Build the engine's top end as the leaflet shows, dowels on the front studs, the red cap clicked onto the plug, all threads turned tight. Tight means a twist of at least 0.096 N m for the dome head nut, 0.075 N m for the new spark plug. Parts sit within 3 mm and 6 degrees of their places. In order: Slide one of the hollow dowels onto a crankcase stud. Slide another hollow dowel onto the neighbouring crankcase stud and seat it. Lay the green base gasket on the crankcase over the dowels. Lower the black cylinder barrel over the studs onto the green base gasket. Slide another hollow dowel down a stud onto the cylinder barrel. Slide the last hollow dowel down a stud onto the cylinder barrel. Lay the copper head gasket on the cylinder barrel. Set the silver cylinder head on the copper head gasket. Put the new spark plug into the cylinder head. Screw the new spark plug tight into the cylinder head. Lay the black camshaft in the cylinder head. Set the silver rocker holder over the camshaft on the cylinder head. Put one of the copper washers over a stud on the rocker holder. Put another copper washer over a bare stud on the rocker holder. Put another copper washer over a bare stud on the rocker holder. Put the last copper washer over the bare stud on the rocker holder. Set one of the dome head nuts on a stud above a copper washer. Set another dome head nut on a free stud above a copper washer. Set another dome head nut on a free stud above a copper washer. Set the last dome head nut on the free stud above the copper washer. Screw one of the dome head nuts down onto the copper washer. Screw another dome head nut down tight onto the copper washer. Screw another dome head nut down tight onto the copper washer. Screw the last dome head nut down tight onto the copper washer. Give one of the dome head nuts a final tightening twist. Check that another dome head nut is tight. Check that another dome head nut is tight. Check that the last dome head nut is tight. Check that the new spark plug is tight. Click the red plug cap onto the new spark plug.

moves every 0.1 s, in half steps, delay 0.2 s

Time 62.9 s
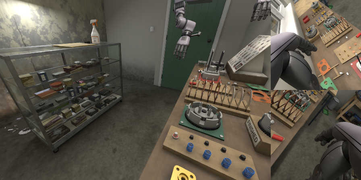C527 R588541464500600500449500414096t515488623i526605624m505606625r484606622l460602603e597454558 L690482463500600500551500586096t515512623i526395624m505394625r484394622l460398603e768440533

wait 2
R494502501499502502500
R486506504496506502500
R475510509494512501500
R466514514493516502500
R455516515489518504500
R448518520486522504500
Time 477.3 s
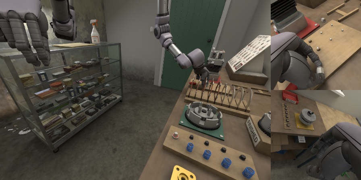C527 R446515317500600500536500407024t515527624i522566626m505566625r489541566l473538560e413500409 L615580421515596478426496432007t515469625i522439626m505456568r488459560l473461554e546500475

Li500498500
Lt500505500i500495500
Lt500505500i500495500m500501503r500501503l500501502
Lm500501505r500501504l500501504
Lr500501505
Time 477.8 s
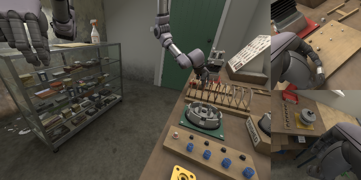C527 R446515317500600500536500407024t515527624i522566626m505566625r489541566l473538560e413500409 L615580421515596478426496432011t515472625i522435626m505456568r488459560l473461555e546500475

Lm500500503l500500503
Lm500500502r500500502
L500496500
L500486500
L499476502500502500500
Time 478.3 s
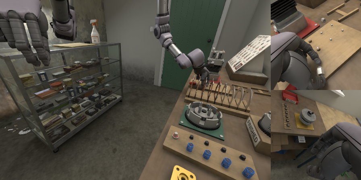C527 R446515317500600500536500407024t515527624i522566626m505566625r489541566l473538560e413500409 L615580421515596478426496432015t515475625i522433626m505457574r489460565l473462559e546500475

L500466500501506498500
L500470500503512499500
L500482500504522500500
L500492500505532498500
L500494500508540497500
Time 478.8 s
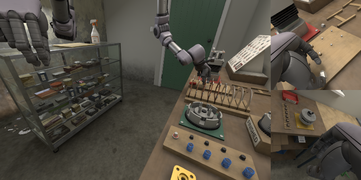C527 R446515317500600500536500407024t515527624i522566626m505566625r489541566l473538560e412500409 L615573421514597479422497437015t515475625i522433626m505457574r489460566l473462559e546499480

L500494500508544497500
L502494501508548497500
L499494502508548497500
L500494500507542499500
L500496500505534498500
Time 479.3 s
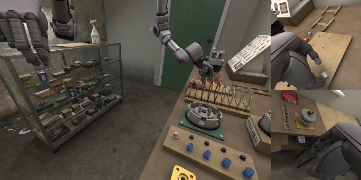C527 R446515317500600500536500407024t515527624i522566626m505566625r489541566l473538560e412500409 L615572421508598481405502469015t515475625i522433626m505457574r489460566l473462559e546496487

L500496500505528498500
L499496502503520499500
L500498500500512500500
L500500500500506500500
L500500500
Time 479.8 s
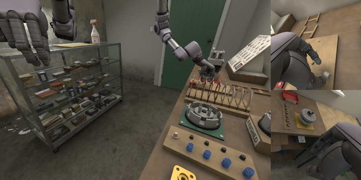C527 R446515317500600500536500407024t515527624i522566626m505566625r489541566l473538560e412500409 L615570421505599485400504499015t515475625i522433626m505457574r489460566l473462559e548493493

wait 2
Lt500501500i500498500
Lt500508502i501489502
Lt500522502i502475502
Lt500531499i503468499
Lt500529496i502474496
